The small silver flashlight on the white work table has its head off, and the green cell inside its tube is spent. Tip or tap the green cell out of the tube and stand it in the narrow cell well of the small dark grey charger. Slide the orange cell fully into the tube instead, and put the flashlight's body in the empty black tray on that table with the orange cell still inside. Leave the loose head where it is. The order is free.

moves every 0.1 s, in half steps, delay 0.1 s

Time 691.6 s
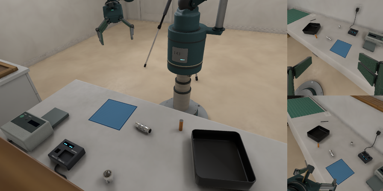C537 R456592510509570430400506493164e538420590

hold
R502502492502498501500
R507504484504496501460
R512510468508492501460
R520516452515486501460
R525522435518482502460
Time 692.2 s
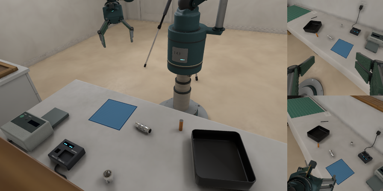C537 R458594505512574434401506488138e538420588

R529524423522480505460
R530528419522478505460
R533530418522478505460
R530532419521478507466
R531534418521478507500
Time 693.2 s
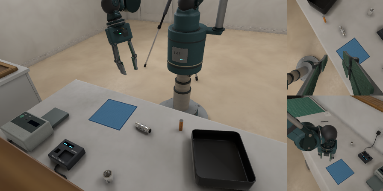C537 R475612460518596478412506452060e532428557

R528542421517482512500
R529540423515482513500
R527544423515482513500
R529544423515482513500
R527546423512482514500
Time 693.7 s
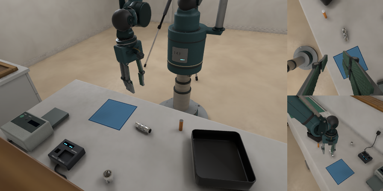C537 R483624438508600498422505438060e532438534

R529544425512484516500
R527546425512484516500
R527550425512482516500
R528550427510484516500
R526546433508486515500
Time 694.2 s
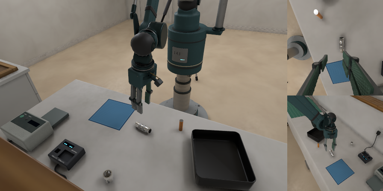C537 R491637417492599512433503426060e536452510

R521540442506486515500
R517530455505490512500
R512520470502494507500
R507512485499496504500
R502504494
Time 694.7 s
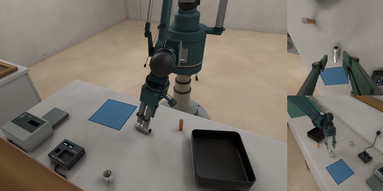C537 R496646404480597516440501420060e542464495

hold
hold
hold
hold
R499502502500500500496
R495516503
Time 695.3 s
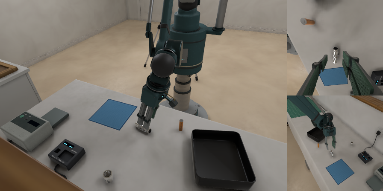C537 R496646404479597515440500420060e542464495

R492532504500500500494
R490546505
R489550507500502500500
R488544505
R492532506
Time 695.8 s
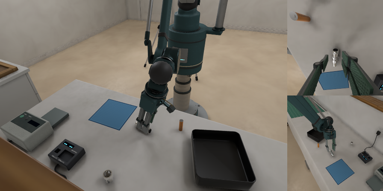C537 R494656405479597515440499420054e540469491

R496522505
R497516501
hold
R500502500
R502500501500500500460
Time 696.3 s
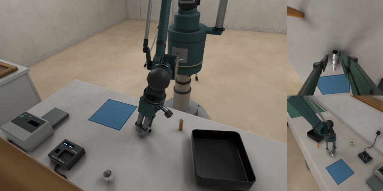C537 R492662406479597515439500420054e538473488

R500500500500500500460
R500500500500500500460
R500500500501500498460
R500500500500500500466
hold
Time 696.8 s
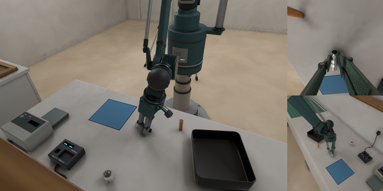C537 R492662406480597515439500420030e538473488

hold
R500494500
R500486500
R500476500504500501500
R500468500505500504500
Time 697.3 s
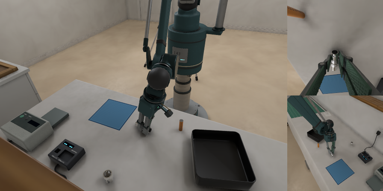C537 R492661406479597515439500420030e538472489

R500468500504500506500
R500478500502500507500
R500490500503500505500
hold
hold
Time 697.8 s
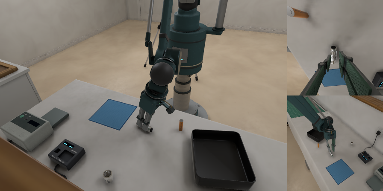C537 R492654406475595519439500420031e541469490

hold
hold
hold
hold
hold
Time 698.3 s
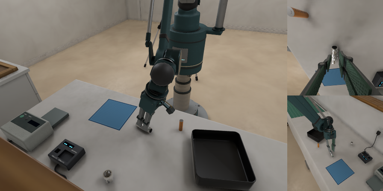C537 R492654406475595519439500420026e541469490

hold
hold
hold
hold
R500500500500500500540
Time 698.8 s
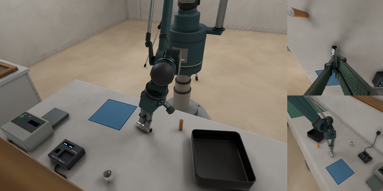C537 R492654406475595519439500420000e541469490

R500500500500500500540
R500500500500500500540
R500500500500500500540
R500500500500500500536
hold
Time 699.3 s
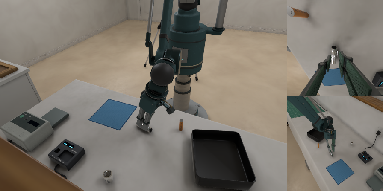C537 R492654406475595519439500420040e541469490

hold
hold
hold
R504510499497502497500
R511520499494502492500
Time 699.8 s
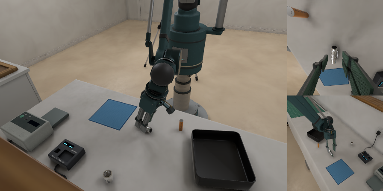C537 R492654406475595519439500420056e541469490

R508528501496502494497
R501530503497502497500
R497526501
R497516503
R499508502
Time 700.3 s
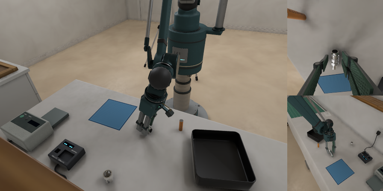C537 R493661406479597516438500422053e538473488

hold
R503500499500500500460
R502500501500500500460
R500500500500500500460
hold
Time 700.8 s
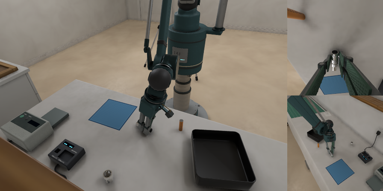C537 R493662407479597516438500422030e538473488

hold
R500494500
R500486500
R500476500502500501500
R500468500503500503500
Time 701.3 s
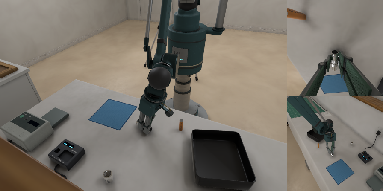C537 R493660407479597516438500422030e538472489

R500470500504500506500
R500476500504500508500
hold
R500496500
hold
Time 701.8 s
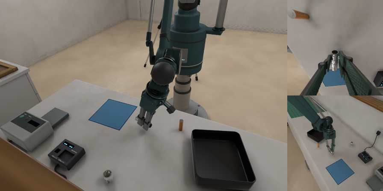C537 R493654407476595519438500422030e541469491

hold
R502502482502502501500
R504508461
R506520449499502497500
R505528453492504491500
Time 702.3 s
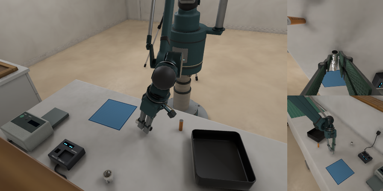C537 R494655401476595520437501422030e541472488

R500520475482502479500
R492506498472500470500
R489490509467500464500
R486484510467500464500
R485476514469500465500
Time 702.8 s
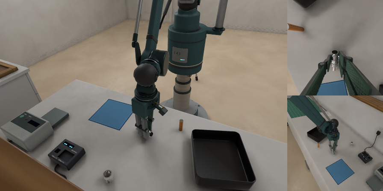C537 R493658397499600501436500423030e533471491

R487472513469500465500
R491472508475502467500
R497472501480502472500
R511476491
R525482483499500502500
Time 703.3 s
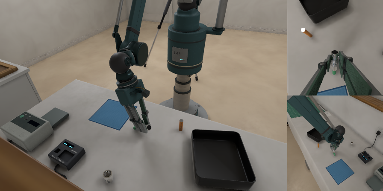C537 R491651398526594478436500423030e520466502

R531496476512500514500
R529506476518498523500
R527518475520498528500
R526524479522500528500
R523530482524502531500
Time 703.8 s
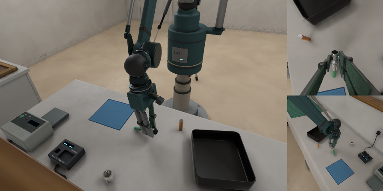C537 R498652392510599492436500423030e529466497

R520532483524500531500
R523530480523500526500
R526526479520500523500
R526520479513500517500
R523514480510500514500
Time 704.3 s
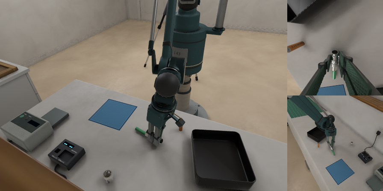C537 R505660387486598513436500423030e542477484

R517510487506500508500
R509506490503500505524
R503502497
hold
hold
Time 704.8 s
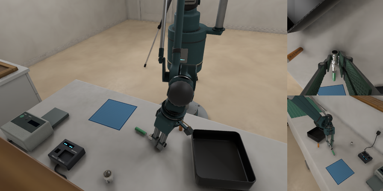C537 R508662384480596517436500424032e547482479

hold
R500500500
R500498500
R500484500
R499468502501498498500
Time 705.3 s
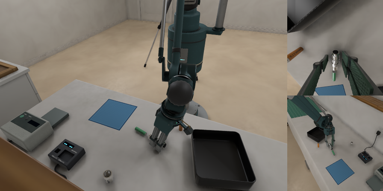C537 R508661384480597516436500424054e547482479

R496454505503488497500
R491452508504474493500
R482466515504450487500
R474484521507428479500
R471492524507420479500
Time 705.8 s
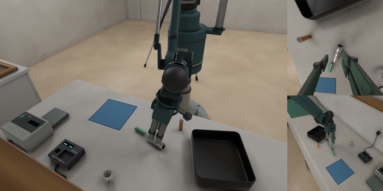C537 R505651387483598515462507408054e546474485

R472494522506418481500
R471496524506418481500
R472498522504418482500
R471498524501418484500
R473498525499418485500
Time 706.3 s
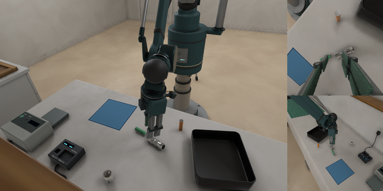C537 R497649393492599509541512410054e539469491

R471500524499418485500
R471498524498418487500
R472500522495418488500
R474500523493418489500
R471502524492418493500
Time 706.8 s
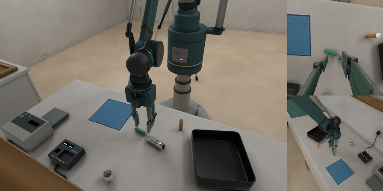C537 R490649400501600503595500468054e531465497

R473502525489416494500
R471502524489416494500
R471504524489418496500
R472506522486418498500
R474504521488426498500
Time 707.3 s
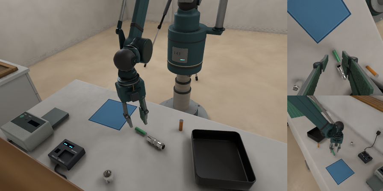C537 R482650407507600495588496547054e524463503

R480504517490442499500
R488502511494464500500
R494502504497486501500
hold
R500500500500500500500
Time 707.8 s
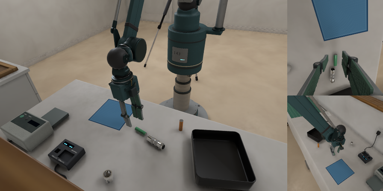C537 R478651410511599491564500577054e520463505

hold
hold
R503512499500500500491
R504526499500500500490
R505536497
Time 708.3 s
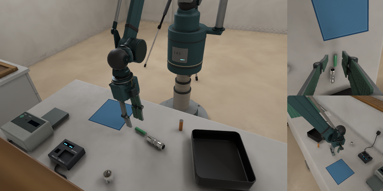C537 R478653410511599491564500577054e520463505

R507538498
R505532497
R503524499
R503518499
R503512499
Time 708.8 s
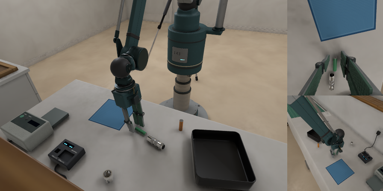C537 R479662409511599491564500577044e518469500

R500506500
hold
hold
R500500500500502500460
R500500500500502500460
R500500500500500500460
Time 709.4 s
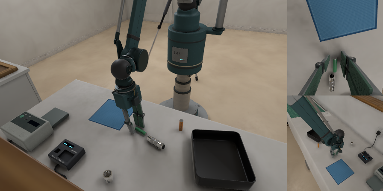C537 R480663409511599491565500576044e517470499

R500500500500498500460
hold
hold
R500498500
R500492500
R500482500
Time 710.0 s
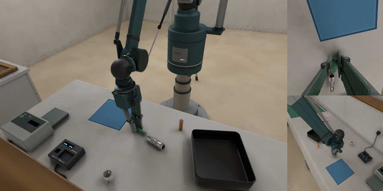C537 R480663409511599491564500577017e518470499

R500472500
R500468500
R500472500
R500482500
hold
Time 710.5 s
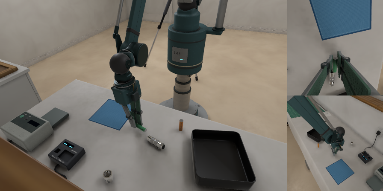C537 R480656409511599491564500577017e519466503

hold
hold
R489494494502500507500
R475490488504498514500
R458482480507494525500
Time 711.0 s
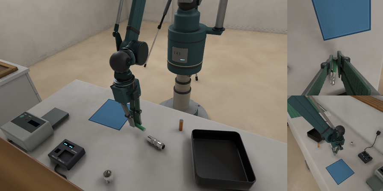C537 R478654408508599492564501577017e520465503

R441476475509492537500
R428470468510490545500
R417470465511488550500
R418470463513486551500
R418474463514486553500
